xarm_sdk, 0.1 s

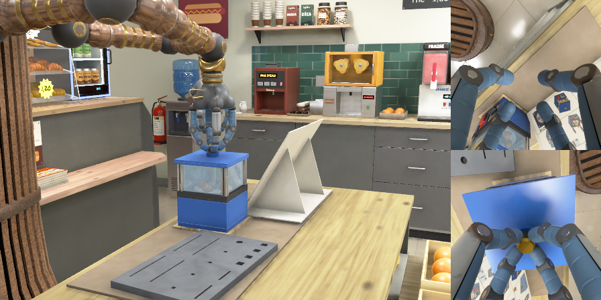R 646 -51 246, 0 0 -100, -34 94 0, 19, tips 0 -20 177, 20 -2 178, 1 19 178, -19 0 178. L 584 254 257, 0 0 -100, 28 96 0, 56, tips 0 38 179, 38 0 179, 0 -38 179, -38 0 179. Base. Camera 890 -1459 493, -14 97 -18, 99 14 -1
right.set_servo_cartesian([645.5, -50.5, 246.1, -179.9, -0.3, -160.2])
right.set_gripper_position(84)
right.move_thumb(0.0, -19.6, 177.2)
right.move_index(19.7, -1.6, 177.9)
right.move_middle(0.7, 19.2, 177.8)
right.move_ring(-19.1, 0.0, 177.9)
left.set_servo_cartesian([584.1, 253.7, 257.3, -179.8, 0.0, 163.9])
left.set_gripper_position(242)
left.move_thumb(0.0, 37.6, 178.7)
left.move_index(37.6, 0.3, 178.9)
left.move_middle(-0.1, -37.7, 179.0)
left.move_ring(-37.6, 0.1, 178.6)
base.move(0.0, 0.0, 0.0)

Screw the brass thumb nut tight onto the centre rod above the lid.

right.set_servo_cartesian([646.0, -50.2, 247.8, -179.8, -0.4, -183.1])
right.set_gripper_position(19)
right.move_thumb(0.0, -1.8, 166.4)
right.move_index(-9.8, 0.0, 159.2)
right.move_middle(-0.3, -9.6, 159.3)
right.move_ring(9.3, -0.4, 159.4)
left.set_servo_cartesian([584.8, 254.2, 258.5, -179.7, 0.0, 163.9])
left.set_gripper_position(243)
left.move_thumb(0.0, 37.5, 178.7)
left.move_index(37.8, 0.3, 178.7)
left.move_middle(-0.2, -38.1, 178.9)
left.move_ring(-37.3, 0.3, 178.4)
base.move(0.2, 0.0, 0.0)
